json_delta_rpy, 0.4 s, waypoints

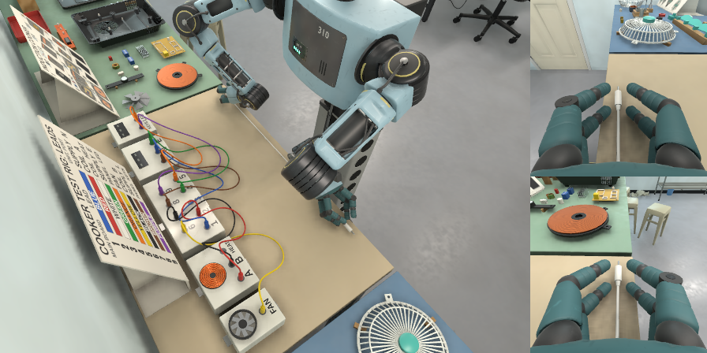R 164 -384 28, 4 -88 -48, -100 -4 0, 20, tips 19 -18 131, 19 18 131, -19 18 131, -19 -19 131. L 154 283 30, 0 91 -42, 100 0 0, 20, tips 19 18 131, 19 -18 131, -19 -19 131, -19 19 131. Base. Camera 663 572 912, -36 -48 -80, -83 55 4

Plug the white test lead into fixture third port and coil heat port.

{"right": {"position": {"x": 0.7, "y": -17.7, "z": -3.4}, "rotation": {"roll": 0.2, "pitch": 0.0, "yaw": 0.0}, "thumb": {"thumb_x": 0.0, "thumb_y": -0.2, "thumb_z": 0.0}, "index": {"index_x": 0.0, "index_y": -0.4, "index_z": 0.5}, "middle": {"middle_x": 0.0, "middle_y": -0.3, "middle_z": -0.1}, "ring": {"ring_x": 0.0, "ring_y": 0.2, "ring_z": 0.0}}, "left": {"position": {"x": 0.3, "y": 20.0, "z": -4.1}, "rotation": {"roll": -0.2, "pitch": -0.1, "yaw": -0.1}, "thumb": {"thumb_x": 0.0, "thumb_y": 0.6, "thumb_z": 0.2}, "index": {"index_x": 0.0, "index_y": -0.5, "index_z": -0.4}, "middle": {"middle_x": 0.0, "middle_y": -0.5, "middle_z": -0.2}, "ring": {"ring_x": 0.0, "ring_y": 0.5, "ring_z": -0.2}}, "base": {"forward": -0.1, "left": -0.1, "turn_left": 0.0}}
